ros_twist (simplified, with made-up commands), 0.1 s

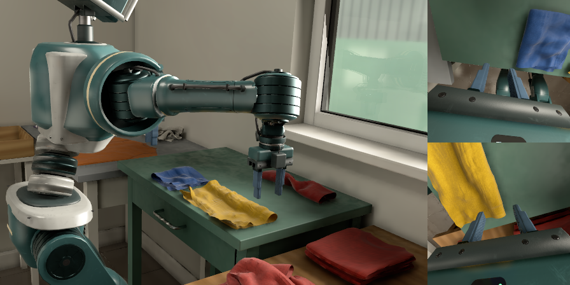R 415 -269 891, 0 0 -100, 99 -11 0, 56. L 315 215 932, 0 0 -100, -7 -100 0, 38. Base. Camera -340 -1106 1291, 55 80 -24, 83 -56 4

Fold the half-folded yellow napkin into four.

right_twist: {linear: {x: -0.042, y: -0.027, z: -0.077}, angular: {x: 0.00, y: -0.01, z: 0.41}}
right_gripper: {position: 0.056}
left_twist: {linear: {x: 0.000, y: 0.000, z: 0.000}, angular: {x: 0.00, y: 0.00, z: 0.00}}
left_gripper: {position: 0.038}
cmd_vel: {linear: {x: 0.000, y: 0.000}, angular: {z: 0.00}}
